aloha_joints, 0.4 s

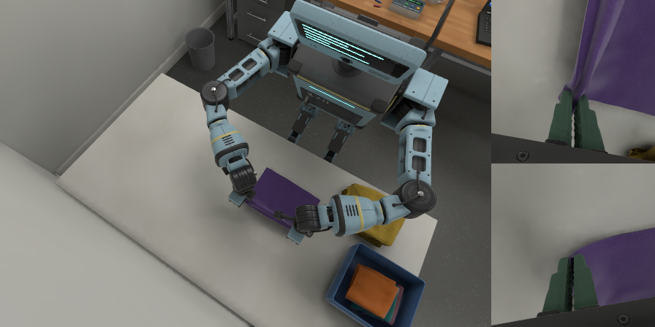R joints 115 21 -92 77 -93 86 -32, 585 -102 867, 0 0 -100, -100 2 0, 5. L joints 118 24 -96 78 91 -84 -36, 586 130 866, -1 0 -100, -100 1 1, 5. Torso joints 383. Base. Camera 854 73 1898, -35 -22 -91, -54 84 1
[2.064, 0.420, -1.681, 1.368, 1.591, -1.462, -0.632, 0.05, 2.015, 0.360, -1.600, 1.346, -1.615, 1.508, -0.565, 0.04, 0.383, 0.000, 0.000, 0.000]

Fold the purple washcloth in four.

[2.114, 0.465, -1.696, 1.482, 1.621, -1.472, -0.563, 0.00, 2.041, 0.398, -1.587, 1.463, -1.600, 1.538, -0.487, 0.00, 0.382, 0.000, 0.000, 0.000]
